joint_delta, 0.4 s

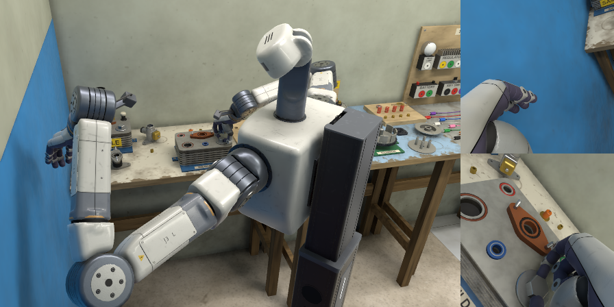R joints 91 72 -105 135 43 -78 90, 455 -286 82, 1 0 -100, 95 -31 1, 10, tips 13 29 107, 18 63 108, 7 45 62, -10 43 56, -22 41 51. L joints 25 80 27 127 92 -106 32, 366 389 339, 0 0 -100, -100 4 0, 96, tips 15 12 123, 21 -106 124, 4 -106 125, -13 -107 122, -28 -104 102. Torso joints 654. Base. Camera -361 863 879, 48 -71 -52, -82 -58 3

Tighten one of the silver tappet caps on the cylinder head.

R500498501499502497504503t500496501i500503500m500500500r500500500l500500500 L500501499500500501500500 B500500500
